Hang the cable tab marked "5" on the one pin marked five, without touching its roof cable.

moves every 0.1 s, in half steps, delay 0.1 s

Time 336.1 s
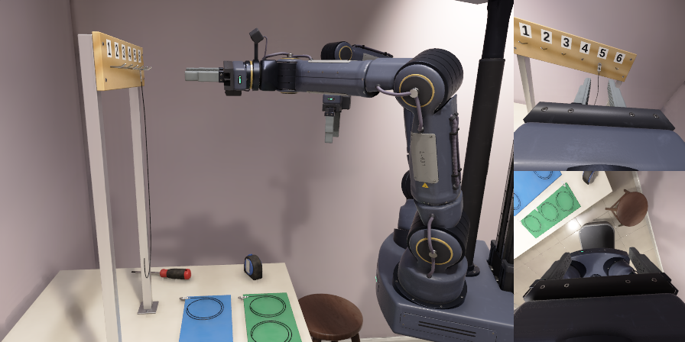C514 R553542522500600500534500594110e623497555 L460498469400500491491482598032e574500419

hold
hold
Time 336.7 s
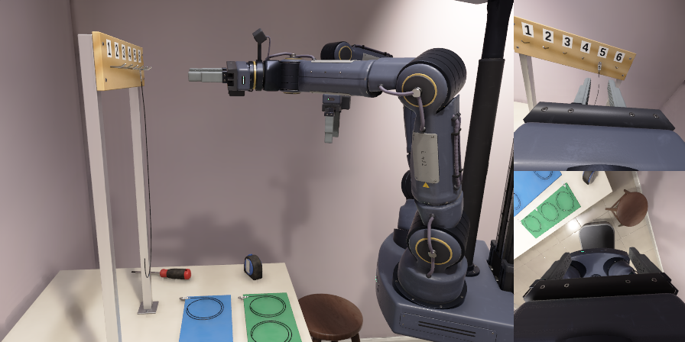C514 R553542522500600500534500594110e623497555 L461498469400500490491482598032e574499419

hold
hold
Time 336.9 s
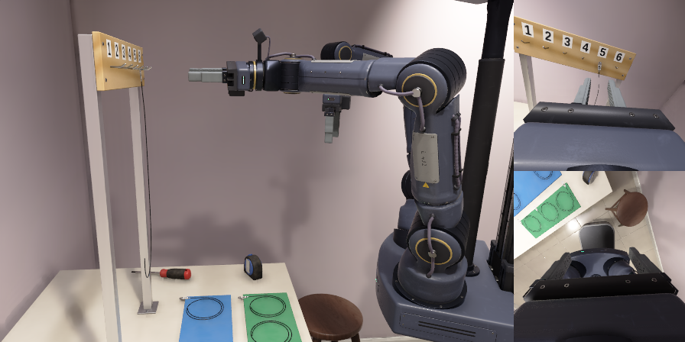C514 R553542522500600500534500594110e623497555 L461498469400500490491482598032e574499419

hold
hold
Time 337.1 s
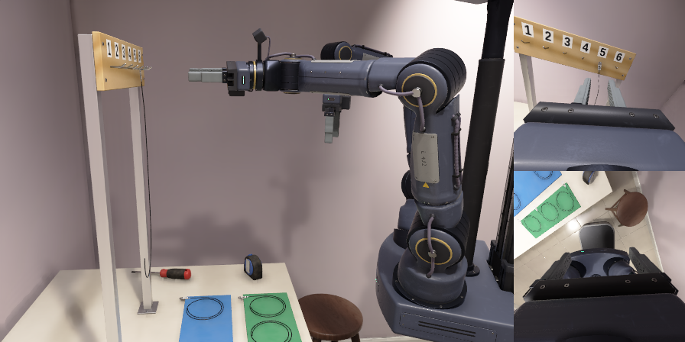C514 R553542522500600500534500594110e623497555 L461498469400500490491482598032e574499419

done
